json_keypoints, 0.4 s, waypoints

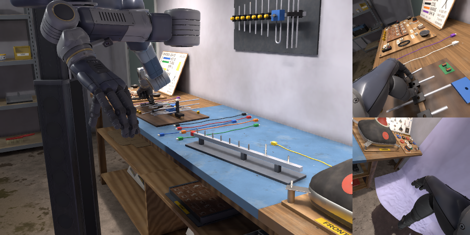R 291 -459 264, 0 0 -100, 94 -34 0, 96, tips 15 -12 123, 21 106 124, 4 106 125, -13 107 122, -28 104 102. L -75 810 45, 22 26 -94, 69 -72 -4, 13, tips 15 -27 124, 15 -66 125, 6 -44 75, -10 -40 66, -21 -39 60. Base. Camera 604 -1095 452, -26 93 -24, 97 26 -4
{"right": {"points": [291.4, -459.0, 384.4, 236.4, -439.0, 264.7, 345.5, -478.4, 264.2], "thumb": [15.0, -12.0, 123.1], "index": [21.1, 105.7, 124.2], "middle": [4.0, 106.3, 125.3], "ring": [-12.5, 106.7, 121.6], "little": [-28.1, 104.4, 102.2]}, "left": {"points": [-101.3, 778.3, 158.0, -63.3, 798.1, 44.7, -86.1, 821.7, 46.0], "thumb": [14.6, -27.2, 124.2], "index": [14.9, -66.3, 125.0], "middle": [6.3, -43.7, 74.5], "ring": [-9.8, -40.2, 65.9], "little": [-21.3, -39.0, 59.7]}, "base": [0.0, 0.0, 0.000]}

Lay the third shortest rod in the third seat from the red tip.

{"right": {"points": [291.5, -459.5, 384.2, 236.5, -439.4, 264.5, 345.7, -478.7, 264.0]}, "left": {"points": [-102.5, 779.6, 153.3, -64.6, 799.6, 40.0, -87.4, 823.2, 41.3], "index": [14.7, -66.8, 125.1], "middle": [6.2, -43.6, 74.2], "ring": [-9.8, -40.4, 65.3], "little": [-20.6, -38.8, 59.3]}, "base": [0.1, 0.0, -0.001]}
